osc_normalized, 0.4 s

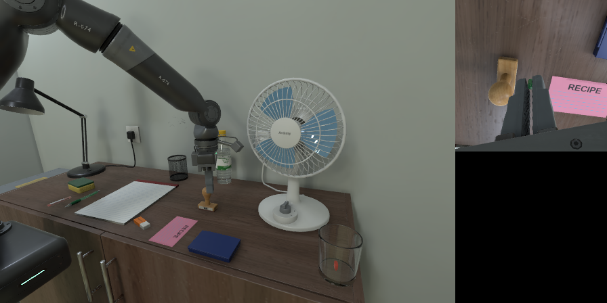R 403 484 94, 1 0 -100, 40 -91 0, 6. Camera 723 -80 383, -40 88 -27, 91 40 -4

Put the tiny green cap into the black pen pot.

[-0.446, 0.339, 0.219, -0.005, 0.010, 0.410, 1.00]
